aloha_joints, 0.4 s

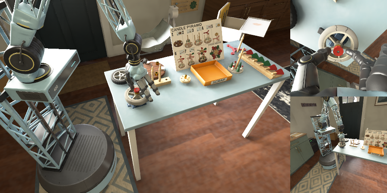R joints -20 28 -8 130 11 22 35, 532 110 118, 0 0 -100, 85 -52 0, 44, tips 0 -35 176, 30 124 157, 0 32 178, -30 123 158. Torso joints 544. Base. Camera 696 -636 803, -11 70 -70, 99 13 -3
[-0.354, 0.496, -0.143, 2.271, 0.189, 0.386, 0.603, 0.29, 0.000, -0.035, 0.176, 0.030, 0.124, 0.157, 0.000, 0.032, 0.178, -0.030, 0.123, 0.158, 0.544, 0.000, 0.000, 0.000]

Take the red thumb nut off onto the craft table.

[-0.556, 0.522, -0.373, 2.271, 0.460, 0.418, 1.252, 0.29, 0.000, -0.035, 0.176, 0.030, 0.124, 0.157, 0.000, 0.033, 0.178, -0.030, 0.125, 0.157, 0.544, 0.000, 0.000, 0.000]
